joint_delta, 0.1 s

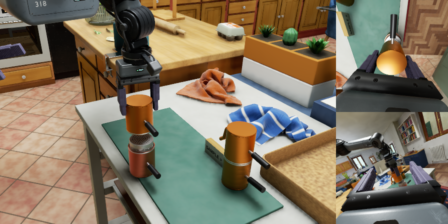R joints 23 95 -84 135 56 23 -108, 381 -265 1116, 73 64 24, 68 -69 -24, 94. L joints 106 -8 -122 59 -68 30 -40, 571 -29 998, 0 0 -100, -32 -95 0, 72. Torso joints 434. Base. Camera 1172 -420 1368, -68 55 -47, 63 78 0

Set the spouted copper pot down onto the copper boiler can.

L498493495487499508495487 B500500500
